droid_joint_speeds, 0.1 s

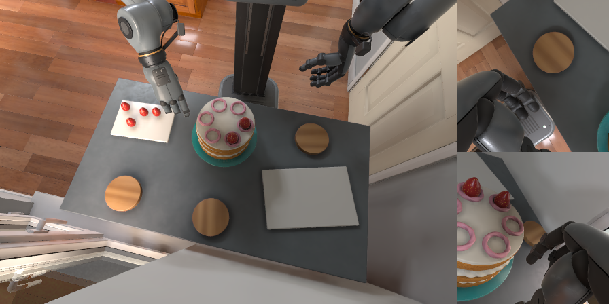R joints 39 93 -40 135 73 -51 32, 514 -218 1034, -1 0 -100, 88 47 -1, 33, tips 17 12 123, 27 80 125, 6 44 74, -13 40 66. L joints 102 98 -100 128 -67 70 -46, 396 147 1068, 1 -74 -67, 1 -67 74, 51, tips 17 -13 123, 27 -80 124, 6 -81 124, -16 -80 121. Torso joints 672. Base. Camera 841 -39 1614, -32 -4 -95, -11 99 0

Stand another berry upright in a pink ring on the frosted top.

[-0.50, 0.95, 0.06, 0.01, 1.10, 0.98, -1.34, 0.65, 0.000, 0.000, 0.000, 0.000, 0.000, 0.000, 0.000, 0.000, 0.000, 0.000, 0.000, 0.000, 0.00, 0.01, 0.00, 0.00, 0.00, 0.00, -0.01, 0.47, 0.000, 0.000, 0.000, 0.000, 0.000, 0.000, 0.000, 0.000, 0.000, 0.000, 0.000, 0.000, 0.000, 0.000, 0.000, 0.00]
